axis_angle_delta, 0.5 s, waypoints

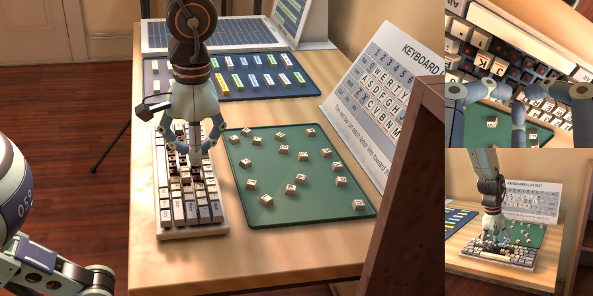R 341 18 33, 0 0 -100, -4 100 0, 18, tips 0 -18 132, 14 8 132, -15 8 132. Base. Camera 325 -637 480, 8 83 -55, 100 -9 1

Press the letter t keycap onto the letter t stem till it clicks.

position: 0.0 0.0 0.4; gripper: 2.7; thumb: 0.0 -0.4 0.0; index: 0.4 0.3 0.0; middle: -0.3 0.2 0.0
base: 0.0 0.0 0.0
